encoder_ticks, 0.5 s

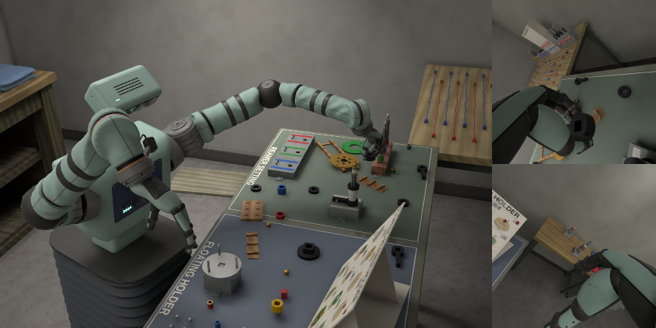R joints 120 63 -58 50 123 -123 57, 580 -330 1366, 0 0 -100, 100 0 0, 81, tips 13 -10 103, 18 89 104, 3 90 105. L joints 107 84 -105 67 107 -103 109, 524 598 1093, -13 4 -99, -24 -97 0, 29, tips 13 -18 104, 20 -60 105, 5 -59 105. Torso joints 246. Base. Camera 1185 -876 1952, -54 69 -49, 80 60 -3
3415,2764,1389,2622,3448,653,2691,81,13,-10,103,18,89,104,3,90,105,3267,3003,852,2808,3266,882,3285,29,13,-18,104,20,-60,105,5,-59,105,246,0,0,2048

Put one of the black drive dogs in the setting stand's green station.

3415,2765,1389,2624,3448,653,2692,81,13,-10,103,18,89,104,3,90,105,3268,3003,852,2808,3266,881,3285,14,15,-40,98,19,-48,102,5,-48,101,246,-8,18,2238
